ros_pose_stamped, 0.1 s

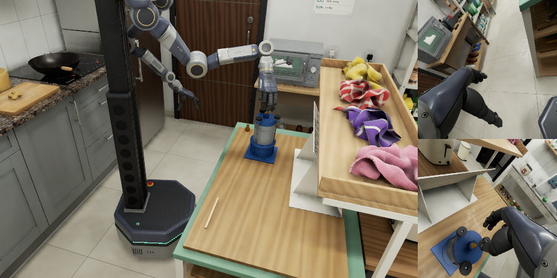R 594 -239 1080, 0 0 -100, 9 -100 0, 33, tips 15 23 124, 23 70 125, 6 70 125, -10 40 66, -21 39 59. L 191 289 797, 0 0 -100, -96 -29 0, 96, tips 15 12 123, 21 -106 124, 4 -106 125, -13 -107 122, -28 -104 102. Base. Camera 370 -1440 1655, -2 85 -53, 100 4 2
right_pose: {position: {x: 0.5941, y: -0.2387, z: 1.0801}, orientation: {x: -0.999, y: -0.045, z: 0.001, w: 0.001}}
right_gripper: {position: 0.0327}
right_thumb: {thumb_x: 0.0146, thumb_y: 0.0227, thumb_z: 0.1245}
right_index: {index_x: 0.0234, index_y: 0.0703, index_z: 0.1251}
right_middle: {middle_x: 0.0062, middle_y: 0.0705, middle_z: 0.1250}
right_ring: {ring_x: -0.0095, ring_y: 0.0403, ring_z: 0.0655}
right_little: {little_x: -0.0215, little_y: 0.0393, little_z: 0.0595}
left_pose: {position: {x: 0.1909, y: 0.2891, z: 0.7968}, orientation: {x: 0.805, y: -0.594, z: 0.000, w: 0.001}}
left_gripper: {position: 0.0960}
left_thumb: {thumb_x: 0.0150, thumb_y: 0.0120, thumb_z: 0.1231}
left_index: {index_x: 0.0211, index_y: -0.1057, index_z: 0.1242}
left_middle: {middle_x: 0.0040, middle_y: -0.1062, middle_z: 0.1253}
left_ring: {ring_x: -0.0126, ring_y: -0.1069, ring_z: 0.1215}
left_little: {little_x: -0.0282, little_y: -0.1044, little_z: 0.1022}
base: {forward: 0.0000, left: 0.0000, turn_left: 0.000}

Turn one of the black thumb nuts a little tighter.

right_pose: {position: {x: 0.6017, y: -0.2366, z: 1.0805}, orientation: {x: -0.992, y: -0.123, z: 0.001, w: 0.001}}
right_gripper: {position: 0.0326}
right_thumb: {thumb_x: 0.0148, thumb_y: 0.0228, thumb_z: 0.1245}
right_index: {index_x: 0.0233, index_y: 0.0701, index_z: 0.1251}
right_middle: {middle_x: 0.0062, middle_y: 0.0706, middle_z: 0.1250}
right_ring: {ring_x: -0.0095, ring_y: 0.0403, ring_z: 0.0656}
right_little: {little_x: -0.0213, little_y: 0.0393, little_z: 0.0596}
left_pose: {position: {x: 0.1908, y: 0.2890, z: 0.7969}, orientation: {x: 0.805, y: -0.594, z: 0.001, w: 0.001}}
